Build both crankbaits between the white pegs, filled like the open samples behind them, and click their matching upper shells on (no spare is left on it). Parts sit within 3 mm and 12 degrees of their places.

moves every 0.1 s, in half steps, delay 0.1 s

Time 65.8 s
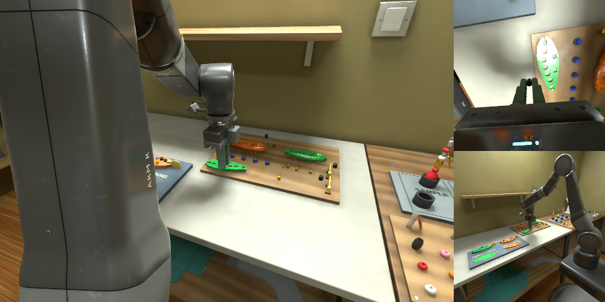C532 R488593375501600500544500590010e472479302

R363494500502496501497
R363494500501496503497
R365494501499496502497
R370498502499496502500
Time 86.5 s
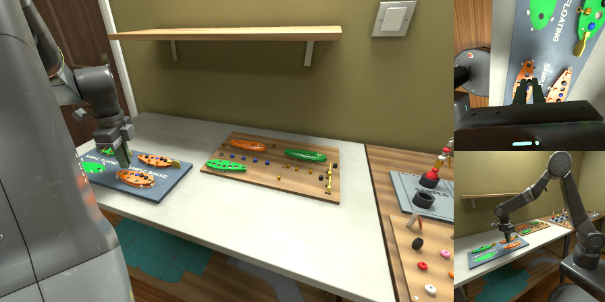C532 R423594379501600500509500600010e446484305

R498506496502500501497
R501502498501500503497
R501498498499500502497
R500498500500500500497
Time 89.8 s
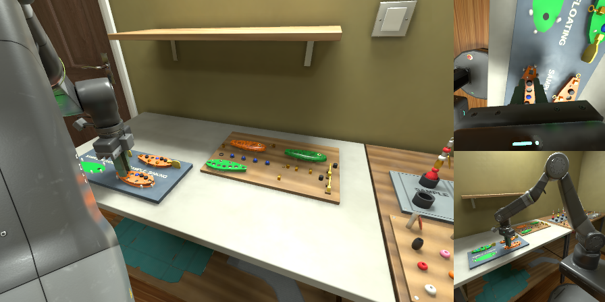C532 R423599379500600500509500600016e444486307

R524474499
R549470500502498501500
R583476502502496501500
R608486504500494500500
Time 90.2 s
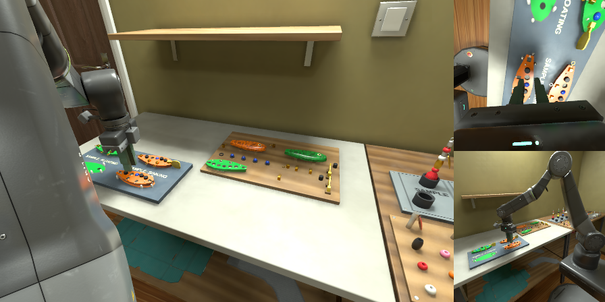C532 R434594379500600501508499600019e450483304

R623496506500492500500
R628498506500490500500
R629498504501488498500
R629500504499488497500
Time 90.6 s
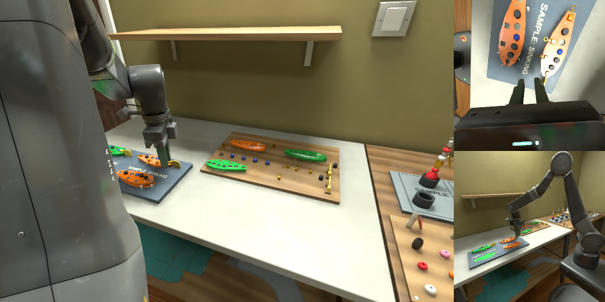C532 R461593381499600500500500600019e461481305

R629500504499490497500
R629500504501490498500
R629500504500490500500
R628500506500490500500
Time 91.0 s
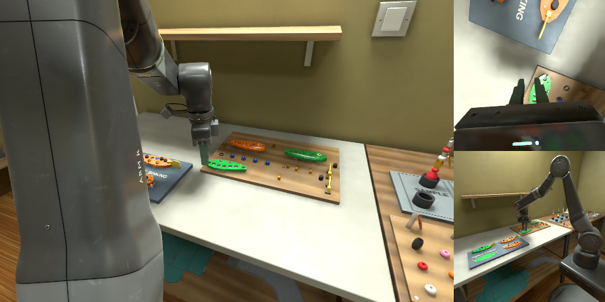C532 R490594382499600500492500600019e472482308

R628500506501490498500
R629500504501488498500
R629500504501488498500
R626500505501490498500
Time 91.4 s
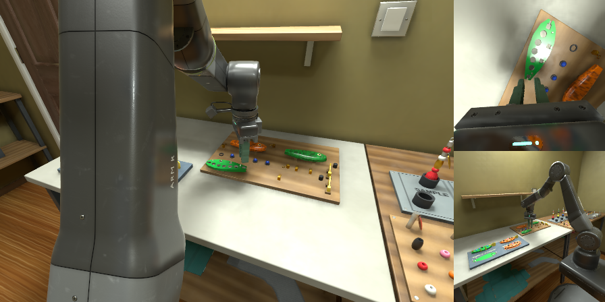C532 R518594384499600500484499599019e485486313

R617504504501492498500
R606510504
R579514502498498499500
R549516500
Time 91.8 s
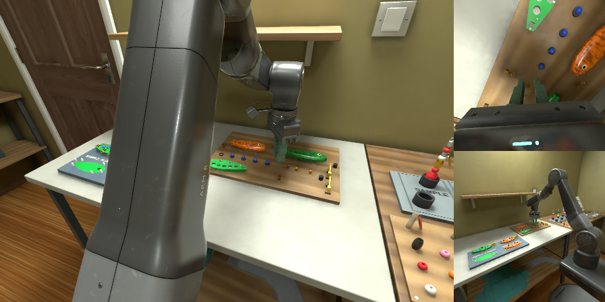C532 R541596385499600500480500598019e496491318

R523514500
R507508500
R500502500
R498500499
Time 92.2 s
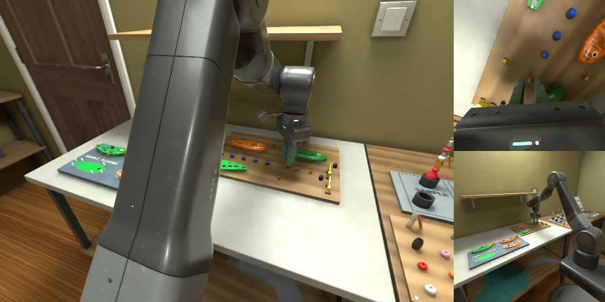C532 R544599385500600500480500598019e498493319

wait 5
R497496498
hold
hold
hold
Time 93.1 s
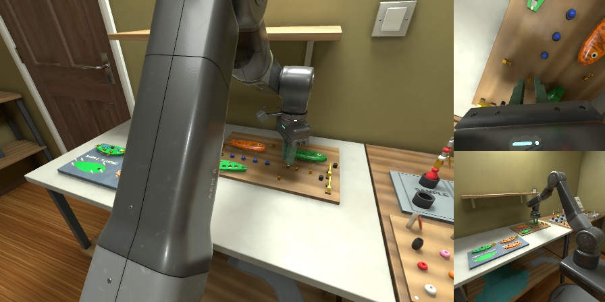C532 R544598385500600500480500598019e498493319

R501506498500498500500
R501514498
R501516498500498500500
R499514497
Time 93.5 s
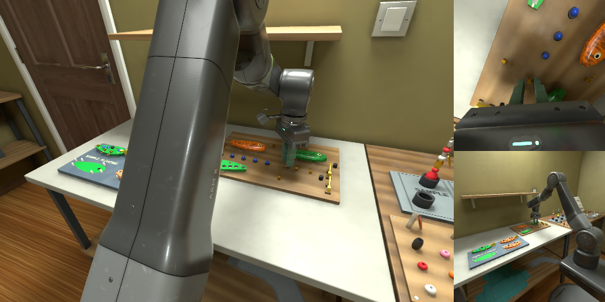C532 R544601385500600500478500598019e499494320

R499510497
R499506497
hold
R500500500
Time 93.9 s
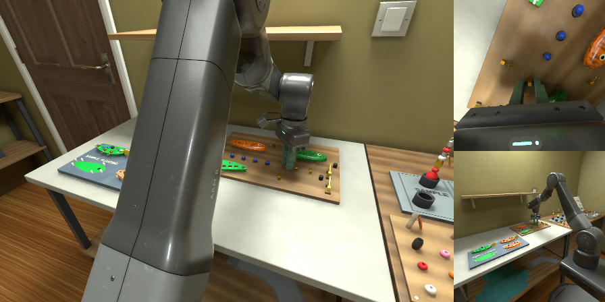C532 R544603385500600500478500598019e499494321

R500500500501500498480
hold
hold
hold
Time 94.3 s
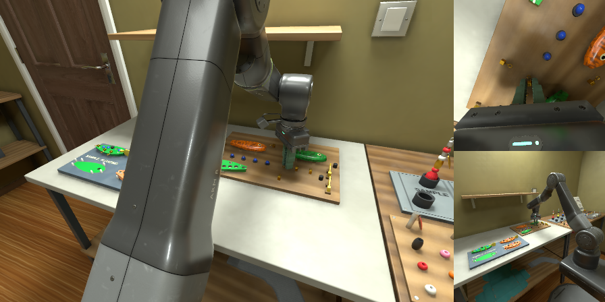C532 R544603385501600500478500598007e499494321

hold
hold
R498486499
R495474497
R475468494502498501500
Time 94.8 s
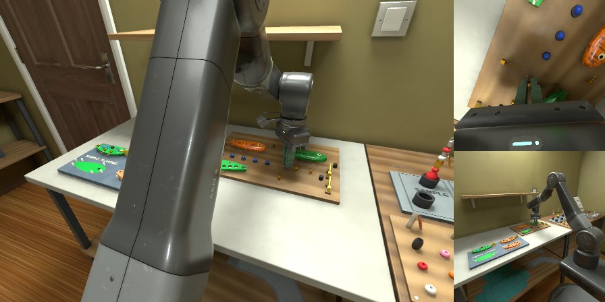C532 R544600385501600500478500598007e498493320

R449468492502494501500
R414472487500484500500
R388480483497476501500
R375488482499468502500
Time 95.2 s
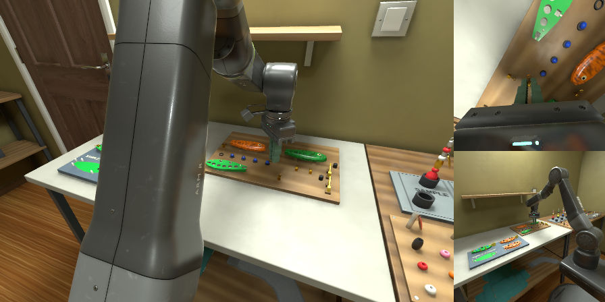C532 R527595382500600500467500595007e488487313

R371492481500464500500
R367494479500462500500
R367494479499462502500
R369494480501462503500
